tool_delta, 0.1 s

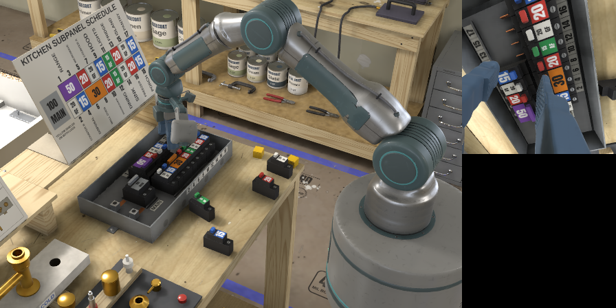R -171 1089 1432, -1 100 1, 42 2 -91, 57. Base. Camera 2065, 0 62 79, 100 0 0

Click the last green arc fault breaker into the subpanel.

R499525498499500552500 B500500500
